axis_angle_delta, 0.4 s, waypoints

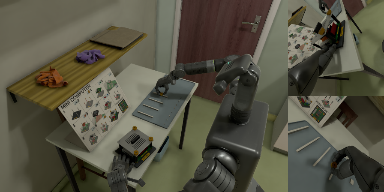R 508 -433 48, 0 0 -100, 98 18 0, 16, tips 15 30 124, 23 62 125, 6 60 125, -9 41 58, -21 40 52. L 425 193 -9, 20 0 -98, -35 93 -7, 30, tips 55 -104 74, 27 -143 97, 4 -153 102, -18 -145 97, -40 -123 85. Base. Camera 43 653 990, 37 -67 -64, -87 -49 0

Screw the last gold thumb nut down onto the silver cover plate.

right position: 0.0 1.5 1.5; rotation: 0.04 -0.05 1.00 2.3; gripper: 0.1; thumb: 0.1 1.1 -0.3; index: 0.0 -0.6 -0.1; middle: 0.0 -0.5 -0.2; ring: -0.1 0.1 -0.2; little: 0.0 0.1 -0.1
left position: -0.4 0.5 -1.3; rotation: 0.88 0.48 0.01 4.4; gripper: 1.5; index: 0.2 0.7 0.7; middle: 0.1 1.3 1.2; ring: 0.0 0.0 0.0; little: 0.0 0.1 0.0
base: 0.0 0.0 0.0
